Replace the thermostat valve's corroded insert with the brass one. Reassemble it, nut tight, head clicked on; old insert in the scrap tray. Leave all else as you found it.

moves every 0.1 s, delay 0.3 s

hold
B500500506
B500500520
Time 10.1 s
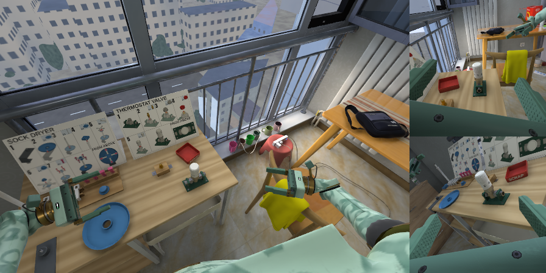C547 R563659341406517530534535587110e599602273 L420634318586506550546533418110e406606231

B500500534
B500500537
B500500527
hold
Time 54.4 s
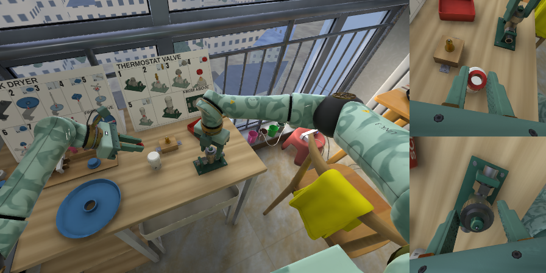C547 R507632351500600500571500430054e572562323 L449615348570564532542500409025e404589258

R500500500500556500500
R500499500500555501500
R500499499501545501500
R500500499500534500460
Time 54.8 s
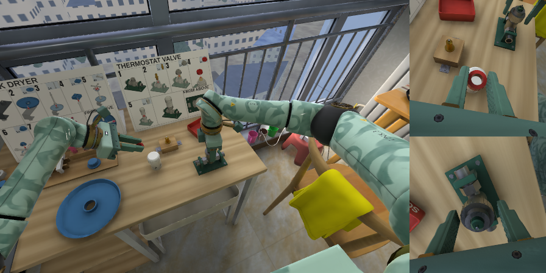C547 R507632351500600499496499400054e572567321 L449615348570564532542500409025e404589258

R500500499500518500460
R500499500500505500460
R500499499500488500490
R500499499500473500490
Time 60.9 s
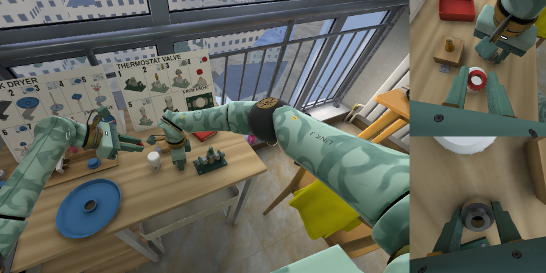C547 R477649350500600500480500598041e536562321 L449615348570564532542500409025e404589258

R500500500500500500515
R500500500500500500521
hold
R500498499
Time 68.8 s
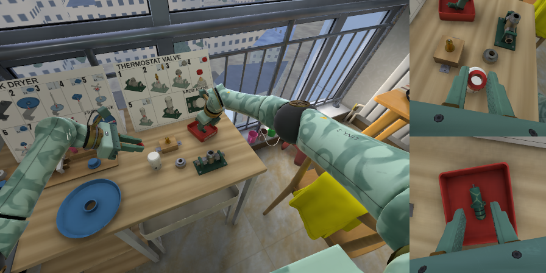C547 R500641395474593527572500569036e552564323 L449615348570564532542500409025e404589259

R468476481507491511505
R460481476508490513500
R456487473509489513503
R455490473509489513500
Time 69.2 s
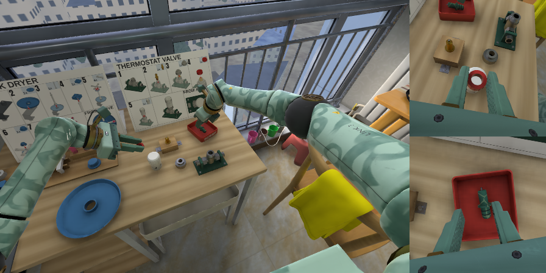C547 R494632392467589530568500574045e561561324 L449615348570564532542500409025e404589259

R455494473509489513500
R456498473509490513500
R465502477507491510500
R475505483506493508500
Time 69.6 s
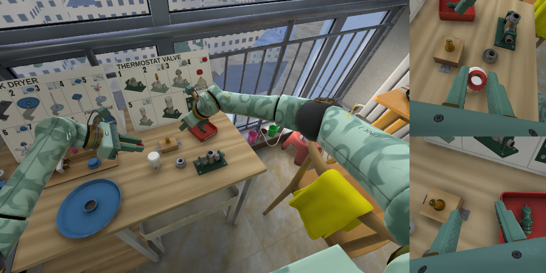C547 R476626382446577534556501583048e563566323 L449615348570564532542500409025e404589259

R487505492504496505500
R495503496
R499500499
hold
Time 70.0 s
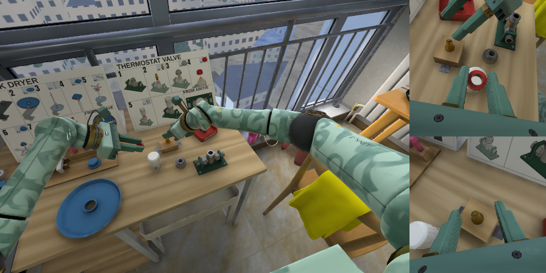C547 R463628373433566535546500589048e561572320 L449615348570564532542500409025e404589259

hold
R496509502500500500488
R493519504
R493524503
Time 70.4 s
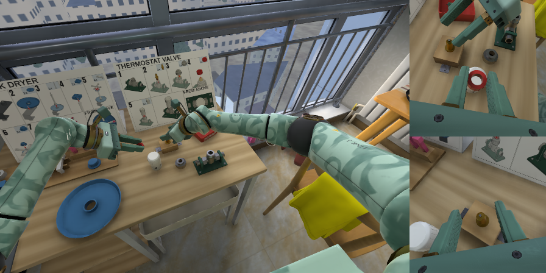C547 R463628373432565535545500589048e561572320 L449615348570564532542500409025e404589259

R497521501
R500514500
hold
hold
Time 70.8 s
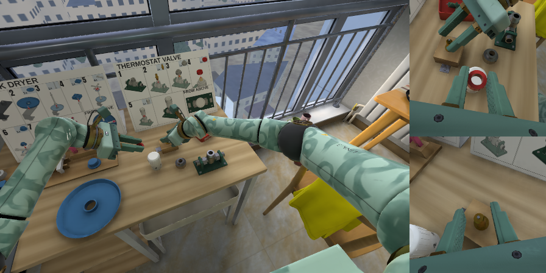C547 R460637374432565534545500589036e554576318 L449615348570564532542500409025e404589259

R500499499500500500464
hold
hold
hold
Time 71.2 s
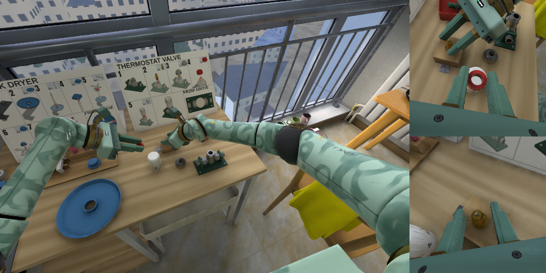C547 R460638374432565535545500589021e554577318 L449615348570564532542500409025e404589259

R500498500
R500490500
R500481500
R500476499
R501478499
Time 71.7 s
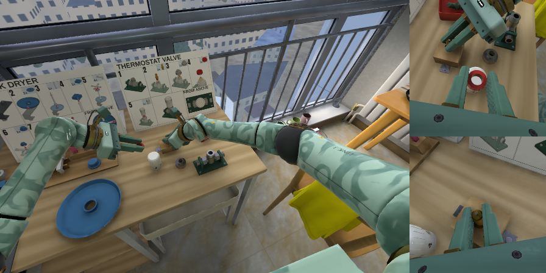C547 R460637374432565535545500589014e554576318 L449615348570564532542500409025e404589259

R500486499
hold
hold
hold
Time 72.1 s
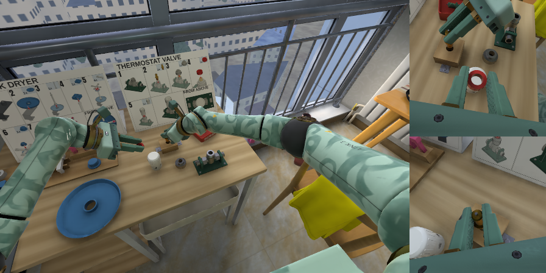C547 R460629374432565535545500589013e557573320 L449615348570564532542500409025e404589259

R509495495500501500500
R520490490500502500500
R532485484500502501500
R540482480500503501500
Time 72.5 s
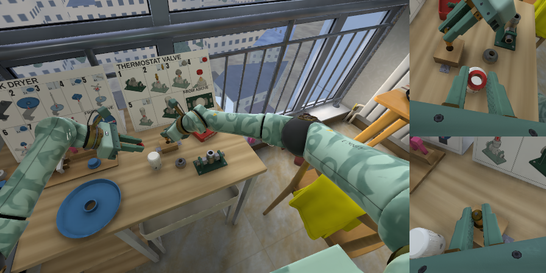C547 R462628374432565535546500589013e559572320 L449615348570564532542500409025e404589259

R545481478500503500500
R548481476499503500500
R548484475499503500500e551489486
R548487475500504500500e549489482
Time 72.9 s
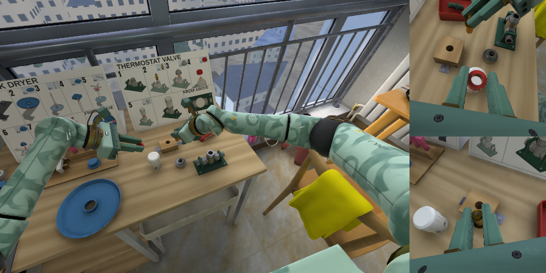C547 R477621366434564538550499587013e579571318 L449615348570564532542500409025e404589259

R547494476500503500500
R543502479499503500500
R530511485
R516515492500502500500
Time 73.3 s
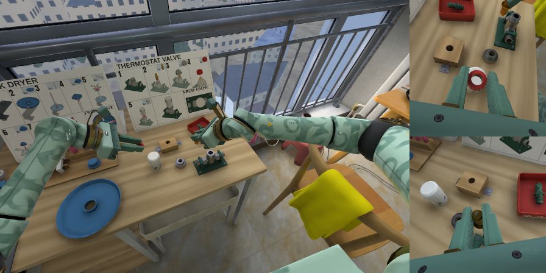C547 R497616357436564542554499584013e599567310 L449615348570564532542500409025e404589259

R505511497
hold
hold
hold
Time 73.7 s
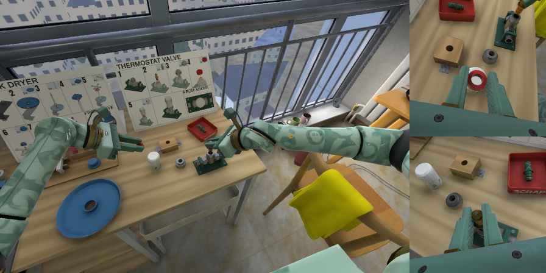C547 R505620352437565543556500583013e606568305 L449615348570564532542500409025e404589259

R500505499
R500511499
R500514499
R501513500
R500511500
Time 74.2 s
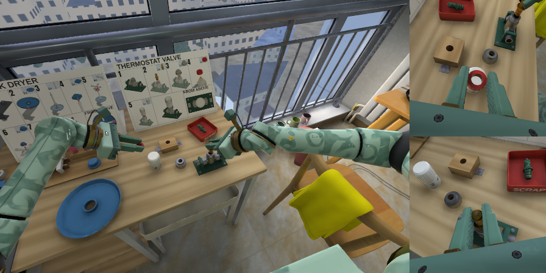C547 R505622352437565543556500583013e605570304 L449615348570564532542500409025e404589259

R500508500
hold
R501503499
hold
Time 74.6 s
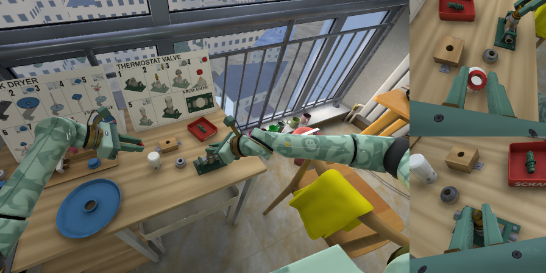C547 R505627353437565543556500583013e604572304 L449615348570564532542500409025e404589259

hold
R501502499500500499517
R501500499499500499523
hold
R500496500
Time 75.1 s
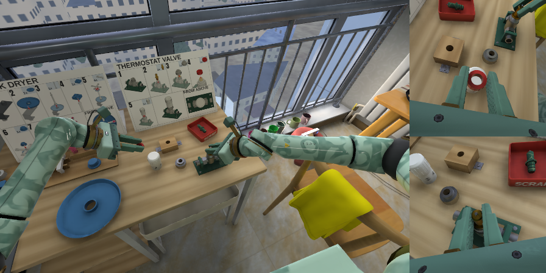C547 R505627353437564543556500583013e604572304 L449615348570564532542500409025e404589259

R500488500
R498479500500499500507e502487506
R489479499500497497500
R479486499499494493507
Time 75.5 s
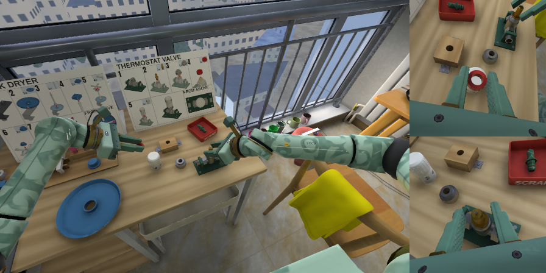C547 R505626352437565543556500583036e605571304 L449615348570564532542500409025e404589259

R472498498498491489500
R471508498497489486505
R473513497497487485500
R478513497497487485505
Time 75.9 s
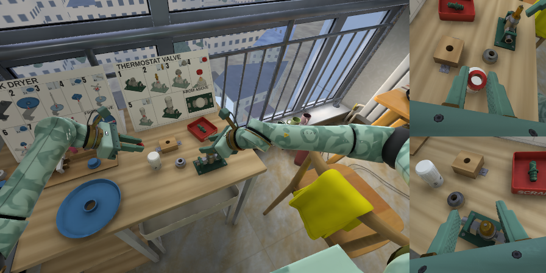C547 R499620352439569539551498586050e598567311 L449615348570564532542500409025e404589259

R482513497497487485500
R484513497497487484500
R486512498497487484500
R487511498497487484500
